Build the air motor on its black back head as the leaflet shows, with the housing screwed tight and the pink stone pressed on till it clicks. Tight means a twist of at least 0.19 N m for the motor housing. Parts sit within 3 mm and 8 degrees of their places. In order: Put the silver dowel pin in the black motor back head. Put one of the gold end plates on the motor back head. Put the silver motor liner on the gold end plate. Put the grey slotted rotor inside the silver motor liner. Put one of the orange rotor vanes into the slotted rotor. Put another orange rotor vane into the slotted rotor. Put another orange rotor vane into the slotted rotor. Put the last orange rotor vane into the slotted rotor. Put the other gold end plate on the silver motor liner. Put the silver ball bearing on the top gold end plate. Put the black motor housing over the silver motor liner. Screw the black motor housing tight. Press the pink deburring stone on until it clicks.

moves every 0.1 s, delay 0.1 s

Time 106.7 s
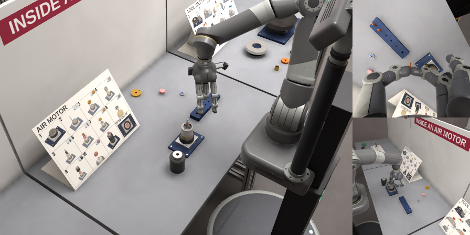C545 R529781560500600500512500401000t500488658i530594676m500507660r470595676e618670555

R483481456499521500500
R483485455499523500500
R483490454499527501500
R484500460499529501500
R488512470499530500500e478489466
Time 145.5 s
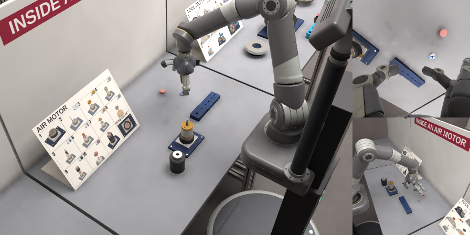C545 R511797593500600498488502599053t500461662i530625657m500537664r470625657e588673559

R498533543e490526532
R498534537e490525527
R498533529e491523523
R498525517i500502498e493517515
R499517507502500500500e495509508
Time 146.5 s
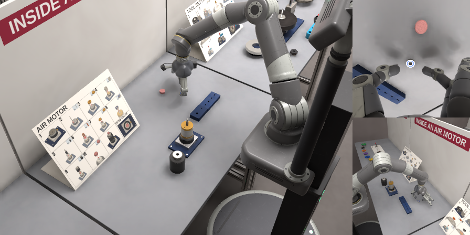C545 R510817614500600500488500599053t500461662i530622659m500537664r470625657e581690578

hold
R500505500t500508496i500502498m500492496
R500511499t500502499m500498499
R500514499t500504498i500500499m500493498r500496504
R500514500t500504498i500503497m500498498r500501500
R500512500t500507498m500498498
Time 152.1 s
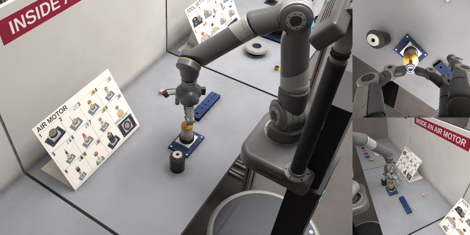C545 R515788534499600500488500599018t500477658i530597676m500518660r470594676e594660522

R500507500e497502511
R500507501
R500506499
R500504499
hold
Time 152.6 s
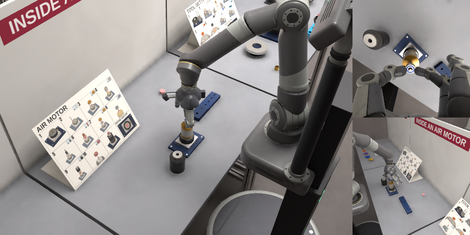C545 R514791534499600500488500599018t500477658i530597676m500518660r470594676e592661526

hold
hold
R500505500
R500510500
R500511500
R500509500
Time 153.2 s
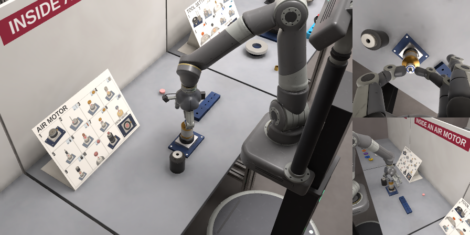C545 R514794534499600500488500599018t500477658i530597676m500518660r470594676e590662530

R500505500
hold
hold
hold
Rt500504498m500494497
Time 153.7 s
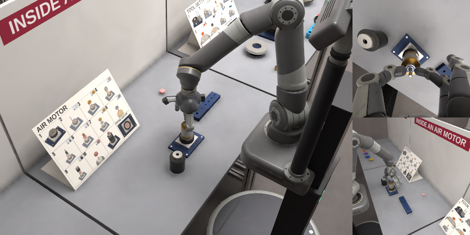C545 R514796534499600500488500599018t500477658i530597676m500518660r470594676e590662531

R500499500t500499500m500499500
R500498500t500498500m500502500
R500497500500499500500t500497500m500503500
R500493500500495500500t500495500m500505500
R500487499500489500500t500489500i500514492m500512500r500514493
R499483496500479500500t500486504i500520488m500519507r500520489
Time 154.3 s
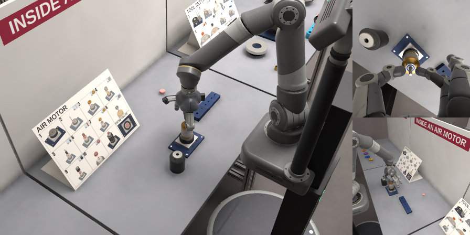C545 R514793534499600500483500598025t500473658i530597676m500521661r470595676e592661528

R498482491500470500500t500483514i500520487m500523517r500522486
R496484487500466499500t500483516i500514490m500516514r500516489
R495489483500465499500i500509492m500508508r500511491
R494494479500465500500i500506495m500504503r500507494e499501505
R493499476500465500500t500498502i500503497e496503513
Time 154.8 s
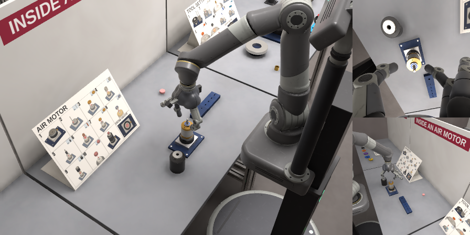C545 R512785527499600500430499571072t500451674i530621660m500546676r470622660e594660523

R492503475500465500500i500505496r500505496
R492506474499465499500t500500499
R492509474500465500500i500503497
R492511474500466500500i500501499r500501499
R493513474500466500500
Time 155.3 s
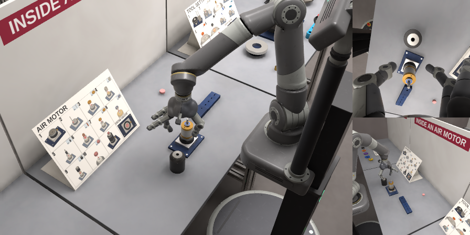C545 R508788515500600500402500518076t500450676i530625657m500548678r470625657e588663532

R493515476500465500500
R494515481500465500500e476514522
R495514484499466500500
R497513489499470500500
R498511493500474501500
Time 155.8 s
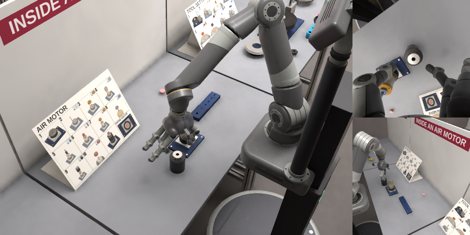C545 R505796502501600500415500447076t500449675i530625657m500548678r470624657e573672545

R499507496500481501500
R500504499500489500500
R500502500500495500500
hold
hold
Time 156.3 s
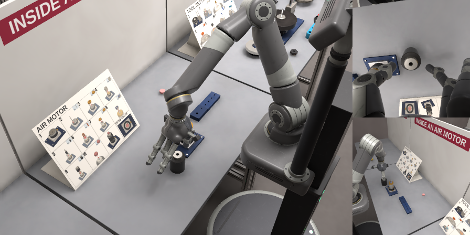C545 R504799500500600500432500427076t500449675i530625657m500548678r470624657e570674547

hold
R500505500
R500512500
R500515500
R500516500
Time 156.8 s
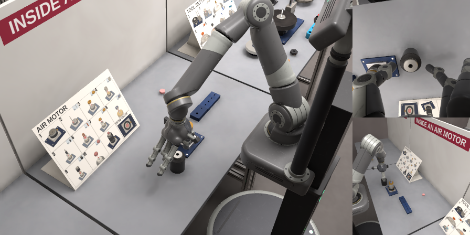C545 R504804501500600500431500427076t500449675i530625657m500548678r470624657e567675548

R501516500
R500515500
R500512500
R500510500
hold
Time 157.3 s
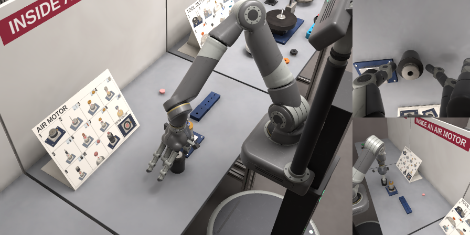C545 R504811501500600500431500427076t500449675i530625657m500548678r470624657e562678548

R500501500
hold
hold
Rt500504497m500496497
Rt500505496m500495496
Rt500507493m500494492
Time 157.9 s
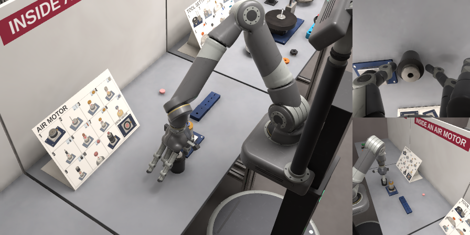C545 R504812500500600500432500427070t500452674i530625657m500545675r470624657e562678548

Rt500506493m500495493
Rt500505492m500496492
Rt500501500m500498498
R500500500t500506501i500497503m500490500r500498502
Rt500512500i500493506m500480498r500494505
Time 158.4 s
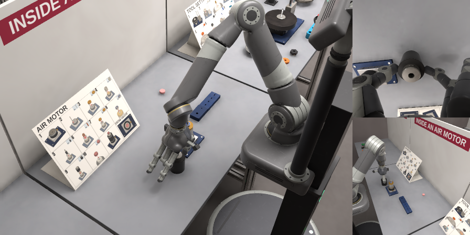C545 R504812500500600500432500427061t500457668i530625657m500541668r470624657e562678548

Rt500518497i500493506m500473494r500493506
Ri500492506r500492506
Rt500518494i500492506m500474491r500492506
Ri500492506r500492506
Ri500492505r500492505
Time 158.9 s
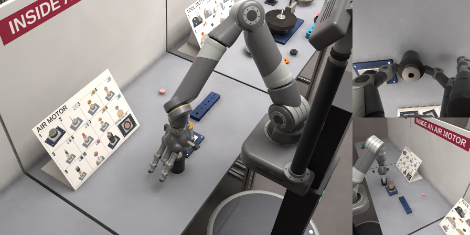C545 R504812500500600500432500427058t500458669i530614666m500539669r470614666e562678548

Ri500492505r500492505
R500497501i500492505r500492505
R500491501i500492505r500492505e506498502
R500479501e514493501
R501467503e524487498
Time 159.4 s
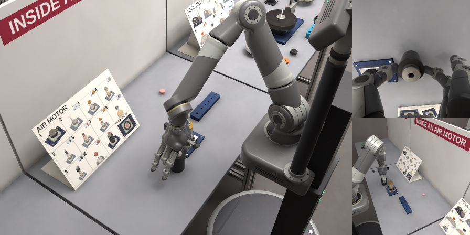C545 R504807501500600500432500427058t500458669i530601674m500539669r470601674e565677549

R503456507e533483496
R504451512e538482495
R505453516e538482489
R506458519e536484486
R506463522e532490492
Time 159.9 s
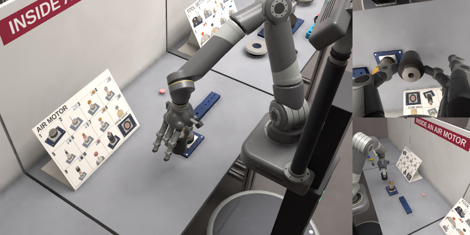C545 R506785507499600500432499427058t500458669i530600675m500539669r470600675e582669546

R508468525e526499510
R509470528e522507525
R510473536501501499500e524508525
R512479542e526505516
R512495538501500498500e519501505
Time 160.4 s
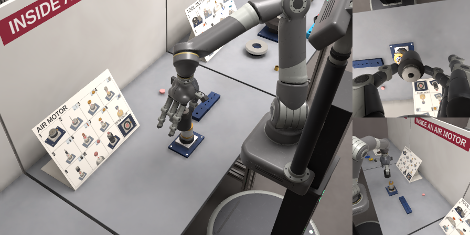C545 R512768525499600500431500427058t500458669i530600675m500539669r470600675e602668553

R510512530e509501502
R505521516
R501522506
R500519501
R500514500
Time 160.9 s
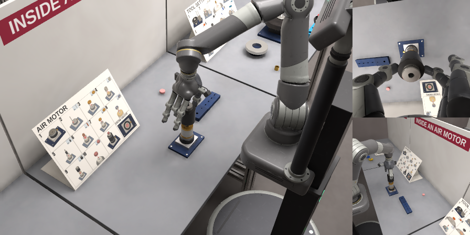C545 R514778534501600501431502427058t500458669i530600675m500539669r470600675e601669555

R500507500
R501501500
hold
hold
R500501500500500501500
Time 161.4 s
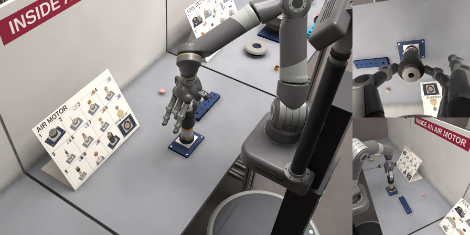C545 R514780534501600501431502427058t500458669i530600675m500539669r470600675e601670555

R500503500499500501500
R501503501499500501500
R500502501499500501500
R500503500
R500506500
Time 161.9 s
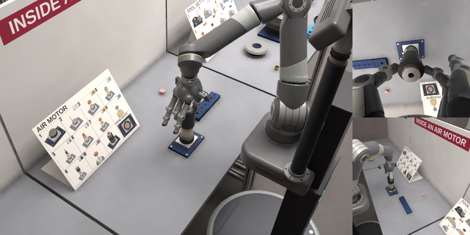C545 R514782534499600500431499427058t500458669i530600675m500539669r470600675e601670557

R500510500
R500512500
R500514500
R500515500
R500514500
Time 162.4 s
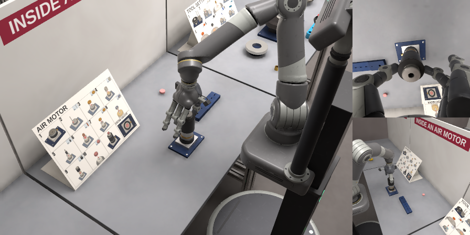C545 R514789534500600500431500427058t500458669i530600675m500539669r470600675e597671558

R500512499
R501511500
R500510500
R500508500
R500506500
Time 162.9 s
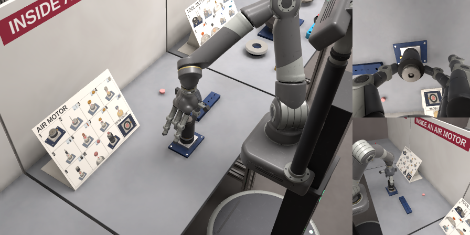C545 R514796534500600500431500427058t500458669i530600675m500539669r470600675e594673560

R500505500
R500504500
hold
hold
hold
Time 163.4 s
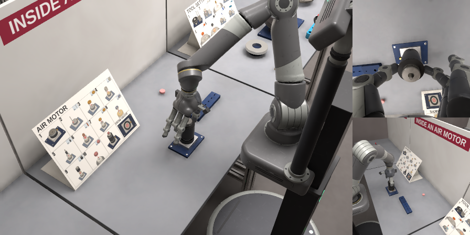C545 R514798534500600500431499427058t500458669i530600675m500539669r470600675e593673560

R500499500500521500500
R500499500500542500500
R500499500500549500500e498488477
R500499500500550500500
R500499500500550501500
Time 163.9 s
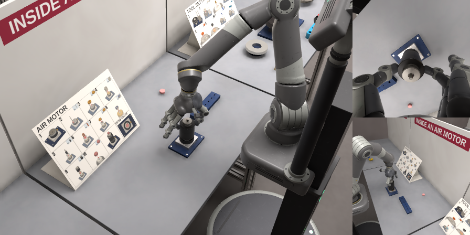C545 R514798534500600500401500489058t500458669i530600675m500539669r470600675e591668550

R500499500500549501500
R500499500499549500500e497494481
R500499500499549500500
R500499500500549500500
R500499500501549500500
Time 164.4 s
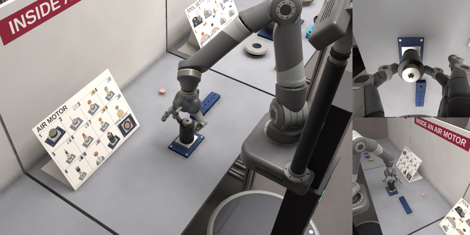C545 R514798534500600500434499575058t500458669i530600675m500539669r470600675e589664538

R500499500500549500500e498497487
R500499500500549501500
R500499500500549501500
R500499500500549500500
R500499500500549500500
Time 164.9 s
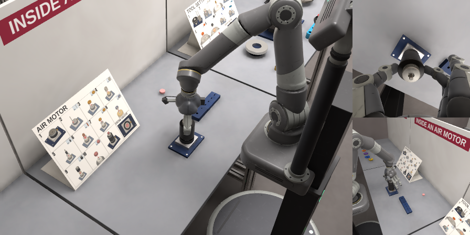C545 R514798534500600501523499597058t500458669i530600675m500539669r470600675e588663531

R500499500500549500500
R500499500500549500500
R500499500500549500500e499500497
R500499500500549500500
R500499500500546500500
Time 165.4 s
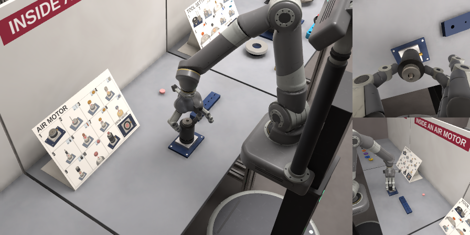C545 R515798534501600500593499538058t500458669i530600675m500539669r470600675e587662528

R500499500500528500500
hold
R500499500500501500500
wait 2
R500500500t500513496m500481494
Rt500505499m500493499
Rt500499501m500500501
Rt500498504m500502504
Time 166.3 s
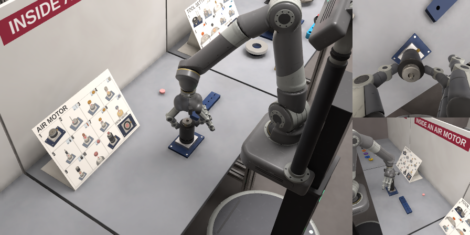C545 R514798534501600500599499514061t500457669i530600675m500541670r470600675e587662527

Rt500498505m500502506
Rt500498506m500502507
hold
Rt500498502i500512493m500502502r500512493
R500500500500497500500i500514491r500515491
R500500500500479501500t500499500i500513491m500502500r500514491
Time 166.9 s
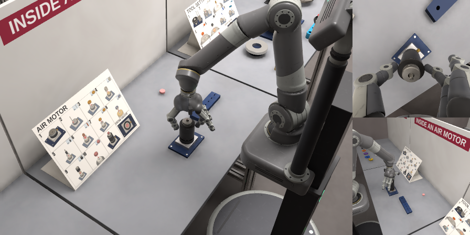C545 R515798534501600500599499514068t500453676i530606672m500544677r470606672e587662527

R501500500500460501500i500510493r500508494
R501500501500452500500i500512490r500505496
R500500501500450500500r500505496e502501509
R499500501500449500500i500506494r500505496
R500499500500449500500i500503497r500505496
